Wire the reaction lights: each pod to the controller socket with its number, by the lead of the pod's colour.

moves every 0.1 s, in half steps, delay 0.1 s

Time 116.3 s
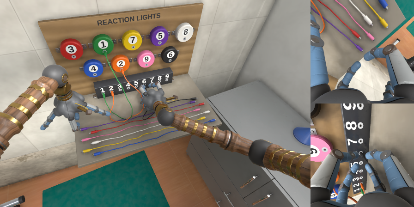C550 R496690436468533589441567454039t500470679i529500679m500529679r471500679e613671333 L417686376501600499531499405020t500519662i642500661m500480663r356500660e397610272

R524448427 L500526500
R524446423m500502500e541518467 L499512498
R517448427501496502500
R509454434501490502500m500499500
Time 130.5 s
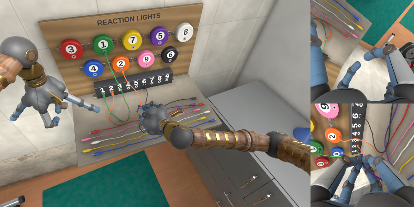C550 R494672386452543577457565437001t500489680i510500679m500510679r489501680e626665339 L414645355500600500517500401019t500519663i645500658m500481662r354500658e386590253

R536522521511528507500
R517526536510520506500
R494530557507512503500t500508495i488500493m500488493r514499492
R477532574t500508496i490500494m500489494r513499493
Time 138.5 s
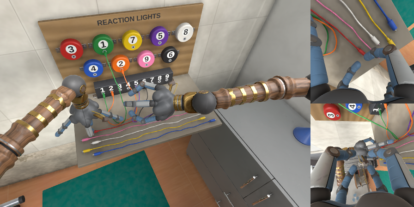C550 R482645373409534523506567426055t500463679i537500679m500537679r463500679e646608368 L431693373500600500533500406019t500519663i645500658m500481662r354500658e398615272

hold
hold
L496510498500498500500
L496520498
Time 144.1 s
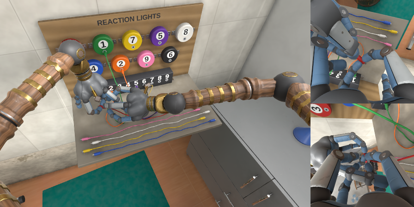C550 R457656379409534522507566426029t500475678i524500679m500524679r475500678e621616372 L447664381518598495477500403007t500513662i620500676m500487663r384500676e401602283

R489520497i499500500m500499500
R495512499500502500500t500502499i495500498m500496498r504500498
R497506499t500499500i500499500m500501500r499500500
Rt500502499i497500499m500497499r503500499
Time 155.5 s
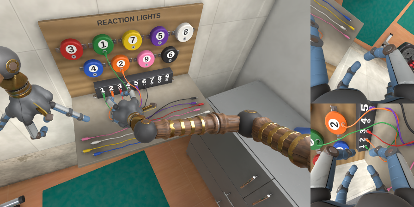C550 R465666392452542577455564438056t500461679i540500679m500536678r464500678e596649355 L407645345500600501516501401020t500519663i644500660m500480663r354500657e384591242

R515466482490488494500t500501500i498500500m500501501r499500501
R504486491
R498496497499498498500r498500501
Rr499500500
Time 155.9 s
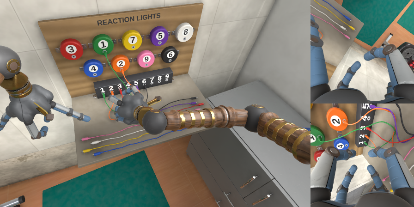C550 R468661389448548571462561431054t500462679i537500679m500536679r464500679e601645358 L408645345500600501516501401020t500519663i644500660m500480663r354500657e384591242

hold
hold
hold
Ri501500500r499500500
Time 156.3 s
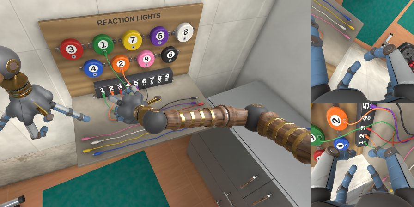C550 R468660389448548571463562431055t500463679i537500679m500537679r463500679e602645359 L408645345500600501516501401020t500519663i644500660m500480663r354500657e384591242

Rt500490503i515500504m500511503r484500504
Rt500471506i549500506m500534506r447500505
Rt500444503i581500495m500551504r419500494
Rt500447499i579500483m500551500r414500477
Rt500460494i553500479m500540494r449500480
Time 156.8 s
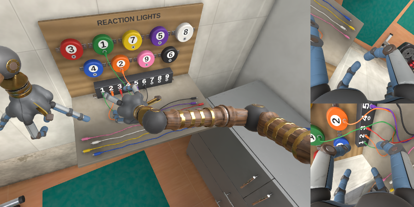C550 R468660389448548571463562431116t500431685i583500686m500567685r415500685e602645359 L407645345500600501516501401020t500519663i644500660m500480663r354500657e384591242

Rt500480495i526500485m500525494r478500487
Rt500492497i516500489r487500489
Rt500499499i511500492
Rt500499499i508500493
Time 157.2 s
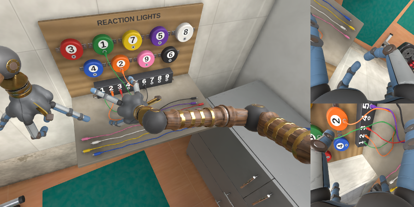C550 R468660389448548571463562431195t500391679i638500664m500608680r362500664e602645359 L408645345500600501516501401020t500519663i644500660m500480663r354500657e384591242

Rt500498500 Lt500501501r501500501
Ri502500498 Lt500511508i499500501m500489508r505500505
Lt500535517i487500509m500464517r516500512
Lt500563518i475500516m500431518r528500518
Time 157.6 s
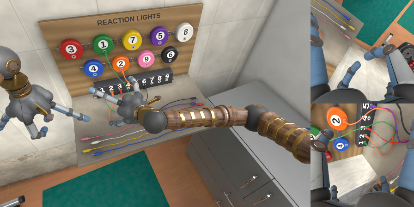C550 R468660389448548571463562431195t500390679i646500658m500609679r355500657e602645359 L408645345500600501516501401025t500522665i643500660m500478665r355500658e384591242

Rt500501500 Lt500566509i470500516m500427508r530500517
Lt500553499r521500510
Lt500529495m500472495
hold
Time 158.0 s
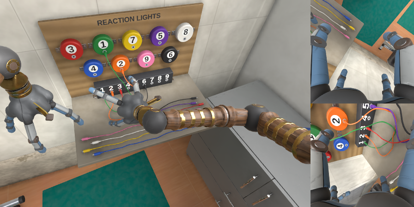C550 R468660389448548571463562431195t500390679i646500657m500609679r355500657e602645359 L408645345500600501516501401176t500597682i614500678m500402682r386500678e384591242

hold
R512498500497502502500t500503500m500498500 L503502498502504499500t500494499i496500500m500501499r504500500
R526496505490502506500t500508500m500492500 L510502501503510498500t500487500i491500500m500508499r509500500
R549494513482502513500t500512500m500489500e581514491 L522500506505518497500t500488500i488500500m500511500r512500500
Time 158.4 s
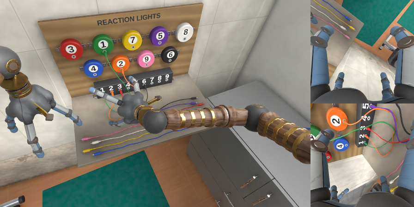C550 R468660389448549571463561430195t500391679i646500657m500609679r354500657e603645358 L408645345500600501516501401196t500609679i610500679m500391679r390500679e384591242

R571492518477504516500t500510499m500490499 L531500509509524495500t500492500i489500500m500511500r512500500
R582490521472506519500t500507499m500490499 L537500511510528494500t500495500i489500500m500511500r512500500
R582490521470506520500t500505500m500489500 L537502511510530494500t500496500i489500500m500511500r511500500
R583490523469506518500t500505500m500488500 L535504512511532496500t500496500i489500500m500511500r512500500
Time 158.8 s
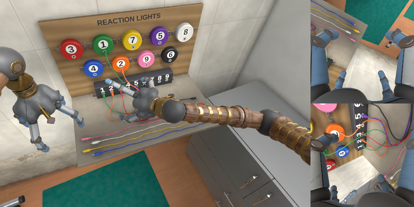C550 R481659393445553565455547424173t500404679i646500657m500597679r354500657e619649355 L413645347503600505501505400172t500595679i596500679m500403679r404500679e384594242

R583490523468506517500t500506500m500488500 L535502512511532496500t500494500i489500500m500511500r512500500
R583490523470506516500t500508500m500489500 L536502509511530496500t500493500i489500500m500511500r512500500e504506519
R585490522470508516500t500508500m500488500 L537502511514530496500t500492500i489500500m500511500r512500500e504504519
R585490522468508517500t500508500m500488500 L537502511514530496500t500492500i488500500m500511500r512500500
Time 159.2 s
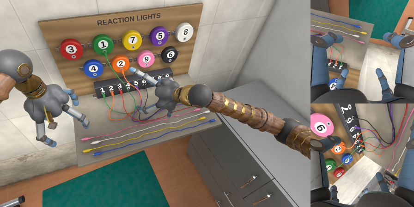C550 R499657397440559554446520418152t500411679i646500657m500582679r354500657e638653348 L422645350509599512477514404152t500588679i582500679m500417679r419500679e385598242

R584492524467506515500t500508500m500488500 L537502511514530496500t500491500i488500500m500512500r512500500
R584490524467506515500t500508500m500488500 L537502511515530498500t500491500i488500500m500512500r512500500
R583490523469508514500t500508500m500488500 L537502511515528498500t500491500i488500500m500512500r512500500
R583490523468508512500t500508500m500488500 L535502512513528499500t500491500i488500500m500512500r512500500
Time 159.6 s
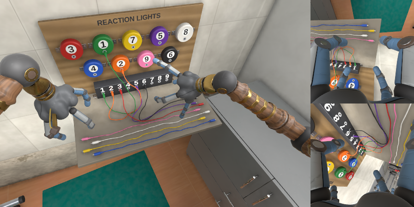C550 R521654403434562542440490421124t500423679i646500657m500567679r354500657e653654339 L432645354515597520454525415124t500576679i567500679m500433679r435500679e385602242

R586490523467508511500t500510500m500488500 L537502511514530501500t500489500i488500500m500512500r512500500
R586492523467508511500t500512500m500488500 L537502511516530500500t500488500i488500500m500513500r512500500e505506520
R583492523465508512500t500512500m500488497 L534502510516528500500t500488500i487500500m500513500r512500500
R583490523467508511500t500512500m500488492e546486475 L536502509517528501500t500488500i487500500m500513500r512500500
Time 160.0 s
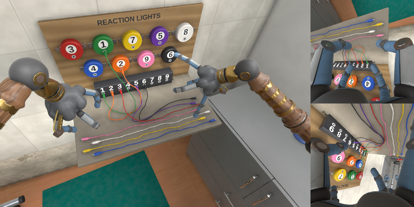C550 R538652407431565532437468429101t500433679i646500657m500554679r354500657e663652333 L440645357519595526438532428100t500565679i554500679m500445679r448500679e386606243

R583490523467508511500t500512500m500489489e542484480 L537502511517528501500t500487500i489500500m500511500r506500500
R578492521467508508500t500512499m500489487e533484485 L537502511517528501500t500487500i494500500m500506500r506500500
R568496520468510505500t500512494m500489491e525482492 L537502511518528503500t500487500i496500500m500504500
R545502517469514500500t500511490m500496496e518480503 L537502511518526503500t500498499i495500498m500505498r505500498
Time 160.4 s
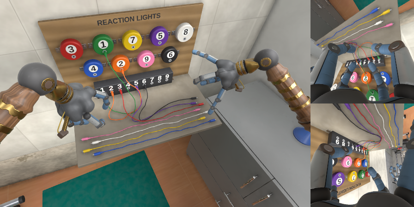C550 R558650413426565518437444446066t500451679i646500657m500537667r354500657e670649330 L449645360526591534423540451066t500546679i539500679m500461679r460500679e387610243

R523508514471518494500t500510488m500497499e510478513 L537502511518526503500t500496497i490500496m500511496r510500496
R504512511473522490500t500512490m500497500e504478519 L535502512519528505500t500499500i499500500m500501500r501500500
R497514511474522488500t500507498i499500501m500496498r500500501 L535502512519526505500t500493499i495500499m500505499r505500499
R496516509476524487500t500500503i494500505m500493497r502500502 L537502511519526505500t500490498i491500497m500509497r509500497
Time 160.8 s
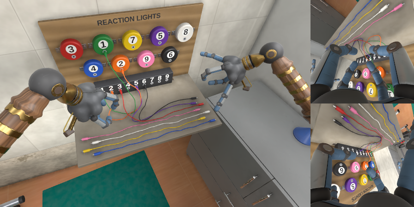C550 R566651416429569513432435466048t500464667i646500657m500531663r354500657e672644333 L457645363530587539414542471054t500540677i532500677m500468677r467500677e389614244

R497516511478524487500t500496501i500499500m500499500r500500501 L537502511520526507500t500489496i486500494m500514494r514500494
R496516509478524487500t500501496i501500499m500501501 L537502511522526506500t500503502i508500502m500493502r493500502
R496516509478526487500t500504496 L538502510522524506500
R496516509478526487500 L537502511520524507500
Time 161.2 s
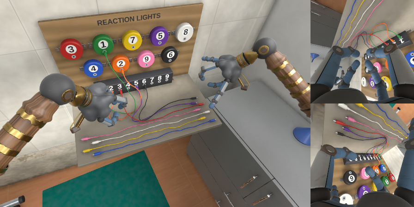C550 R565655419439578511421439495041t500466665i645500659m500527662r354500658e670639339 L467645367535581546409540498036t500531676i525500674m500476674r475500674e391619246

R497514511478526487500t500503499 L537502511521524508500t500502501i505500502r495500502e508504533
R496516509480528486500 L537502511523524507500e508504530
R496516509483528487500 L537502511523524507500
R496514509483528487500e492480518 L537502511522522510500
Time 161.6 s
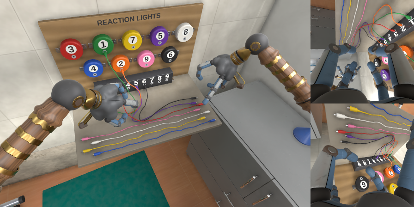C550 R565659422449585509418448522038t500471663i646500658m500528663r354500658e667635345 L476645370539576552408533521055t500538679i537500679m500464678r463500679e392622247

R497514511483528487500e491478520 L537502511522522510500
R496514509485528486500e488482519 L537502511524522509500
R496516509485530486500e485486518 L537502511524520509500
R496516509485530486500e485486518 L537502511522520510500
